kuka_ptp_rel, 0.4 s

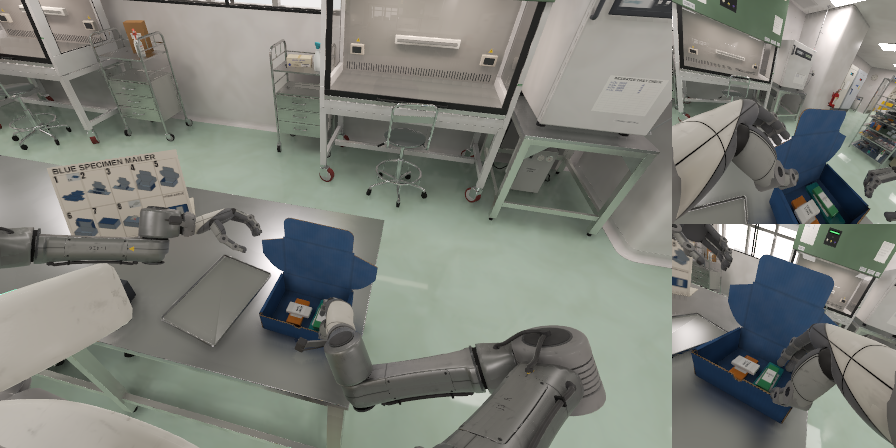R joints 67 53 -108 132 -9 -68 130, 519 -54 143, 20 34 -92, 97 8 24, 35, tips 15 26 134, 25 77 135, 6 78 135, -11 79 131. L joints 55 76 -80 106 22 12 111, 642 202 259, -6 -82 -57, -96 19 -18, 49, tips 13 -18 134, 25 -83 135, 6 -84 135, -11 -84 131. Torso joints 786. Base. Camera 83 -193 894, 72 19 -66, 28 -96 3

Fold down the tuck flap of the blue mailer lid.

R: PTP_REL {A1 -1.47, A2 -4.16, A3 1.36, A4 -2.28, A5 -0.17, A6 -1.74, A7 3.01}
R: GRIP(36.3)
R: SET_thumb({thumb_x 0.6, thumb_y 2.7, thumb_z -1.1})
R: SET_index({index_x 0.0, index_y -1.5, index_z -0.5})
R: SET_middle({middle_x 0.0, middle_y -1.5, middle_z -0.1})
R: SET_ring({ring_x 0.0, ring_y -1.0, ring_z 0.0})
L: PTP_REL {A1 -4.99, A2 -2.48, A3 9.54, A4 -0.02, A5 7.19, A6 -8.83, A7 5.59}
L: GRIP(49.0)
